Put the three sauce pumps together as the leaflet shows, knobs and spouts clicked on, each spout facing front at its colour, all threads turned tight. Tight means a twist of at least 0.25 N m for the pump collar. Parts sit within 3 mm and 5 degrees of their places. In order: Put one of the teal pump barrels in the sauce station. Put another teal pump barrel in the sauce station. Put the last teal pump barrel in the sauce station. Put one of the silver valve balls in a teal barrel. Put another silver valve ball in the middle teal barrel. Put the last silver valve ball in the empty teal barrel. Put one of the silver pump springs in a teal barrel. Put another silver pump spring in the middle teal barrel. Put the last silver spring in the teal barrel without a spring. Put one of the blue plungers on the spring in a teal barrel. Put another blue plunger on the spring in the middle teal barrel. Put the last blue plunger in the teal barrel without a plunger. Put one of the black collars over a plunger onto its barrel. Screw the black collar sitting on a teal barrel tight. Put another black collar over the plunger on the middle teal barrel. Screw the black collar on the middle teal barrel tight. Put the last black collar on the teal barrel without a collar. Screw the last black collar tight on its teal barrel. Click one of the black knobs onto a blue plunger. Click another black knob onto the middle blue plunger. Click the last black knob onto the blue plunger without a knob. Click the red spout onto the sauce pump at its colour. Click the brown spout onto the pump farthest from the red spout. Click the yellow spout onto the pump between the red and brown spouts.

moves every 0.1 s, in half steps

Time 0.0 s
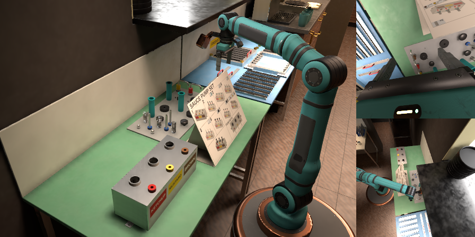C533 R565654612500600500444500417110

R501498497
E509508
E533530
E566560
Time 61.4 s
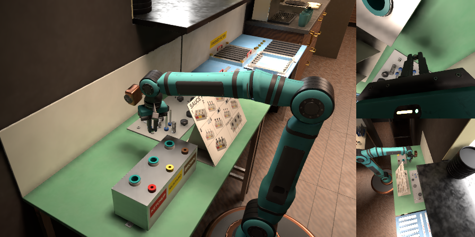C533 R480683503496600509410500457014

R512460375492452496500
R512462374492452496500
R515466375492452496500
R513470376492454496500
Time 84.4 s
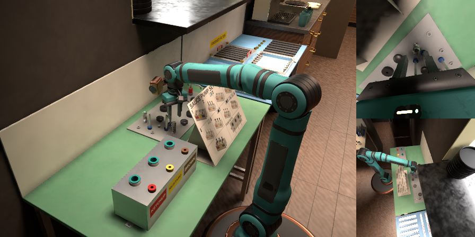C533 R503694548500600499414500449041

R502502501
hold
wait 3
R499498497
hold
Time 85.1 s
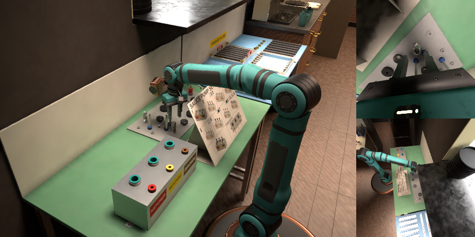C533 R503694549500600500414500449041

hold
hold
R500510496
R500522496
R497534496
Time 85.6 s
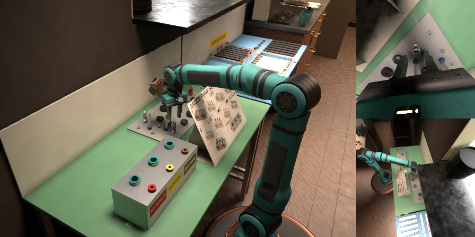C533 R503696548500600500414500449041

R497538496
R499534497
R499524497
R501512498
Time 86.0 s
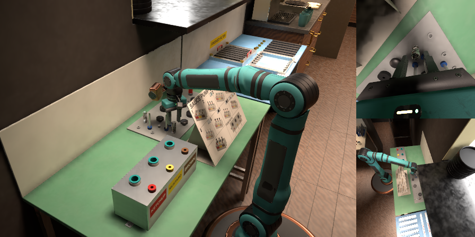C533 R502702548501600500414500449041

hold
hold
R501500498500500500460
R501498498500500500460
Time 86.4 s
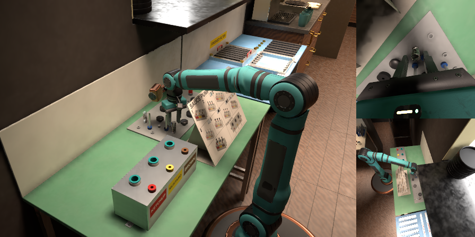C533 R502703548500600500414500449029

R501498498500500500471
hold
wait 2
R501482498
R501464498
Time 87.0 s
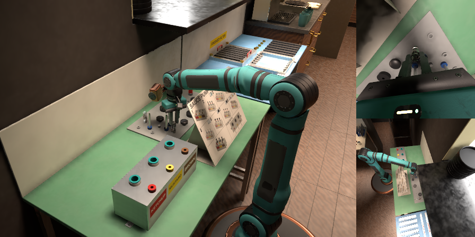C533 R502702548501600500414500449021

R497440489
R492424477502498501500
R480412453502494501500
R472406429500490500500
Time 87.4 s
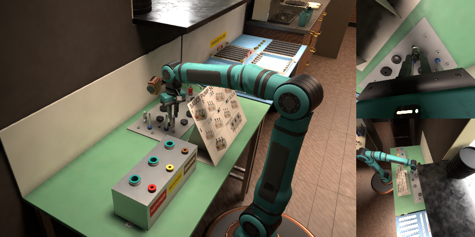C533 R500690544500600501415500448021

R463408407499486502500
R461416391499484502500
R461424382499482502500
R464430375500482500500
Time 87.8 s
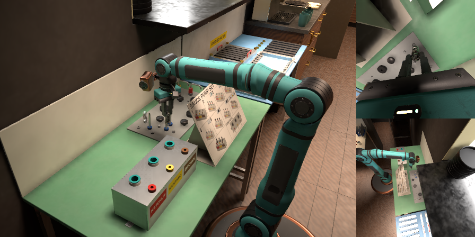C533 R494677527500600501420500440021

R469436371499480502500
R472442368499478502500
R475450365499478501500
R477454363497478500500
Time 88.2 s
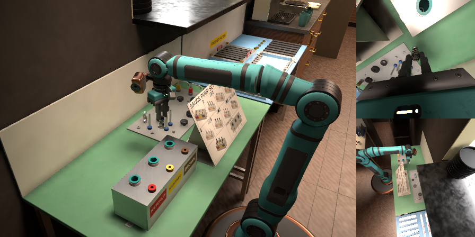C533 R489668506500600501427501431021

R479460359497476500500
R482464357497476500500
R486470356498474501500
R488476357498474501500
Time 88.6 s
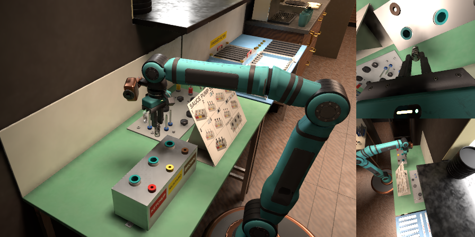C533 R486662483500600501437501422021

R490486360497476500500
R492496370497478499500
R496508389497480499500
R497518412497484499500
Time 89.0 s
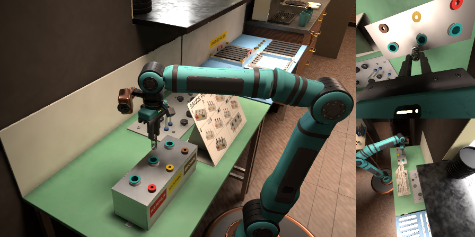C533 R484662465500600501446501416021

R499524443
R500524468
R501518486498498501500
hold
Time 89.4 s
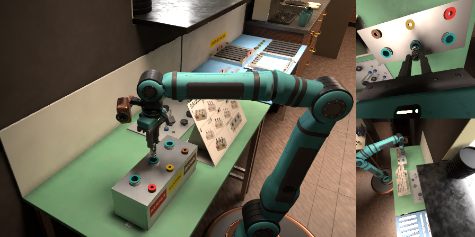C533 R484666458500600500450500413021

hold
hold
hold
R503508501
R502516499
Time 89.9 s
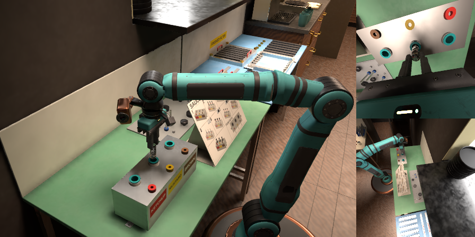C533 R484667458500600500450500413021

R502522499
R502522499
R504518500
R503514501
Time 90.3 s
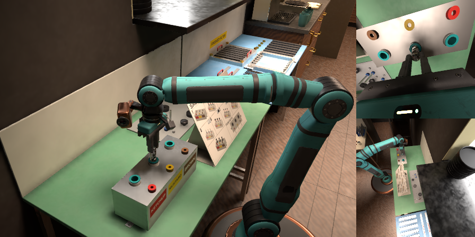C533 R484670457500600500450500413021

hold
hold
R502500499
hold
hold
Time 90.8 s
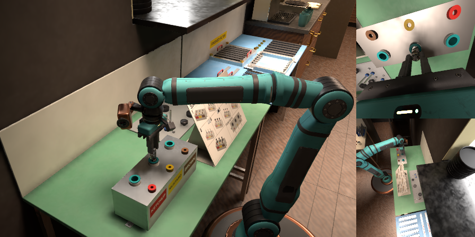C533 R484671458500600500450500413021

R502514499
R502530499
R503546501
R503552501
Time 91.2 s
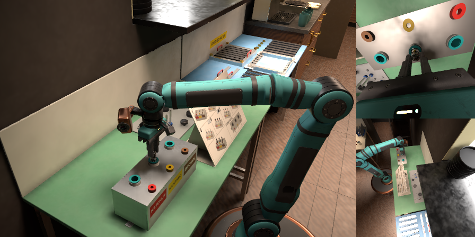C533 R484676458500600500450500413021

R503544501
R503534498500500500512
R502518499
hold
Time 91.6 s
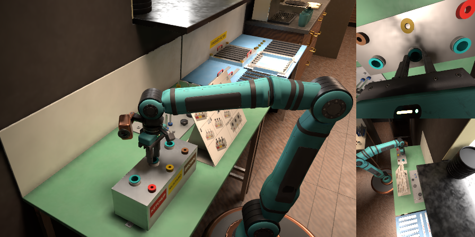C533 R484682457500600500450500413033

hold
R503496501
R503482501
R502466503500498500500
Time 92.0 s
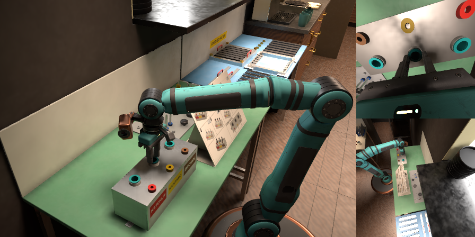C533 R484681458500600500450500413033

R498452517500496500500
R496448537500492500500
R490452570500486500500
R486462599500478500508
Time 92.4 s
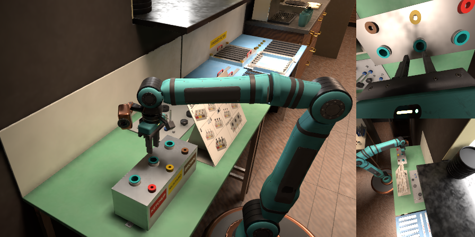C533 R483673465500600500455500411033

R480474624500474500500
R479486638502470499500
R479496643503470501500
R480504646503470501500
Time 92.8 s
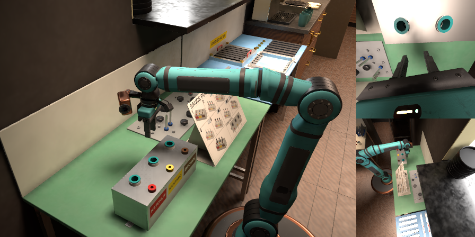C533 R479671486500600499470499405041

R479510647503470501500
R479514647502470499500
R477518647502470500500
R476520647502470500500
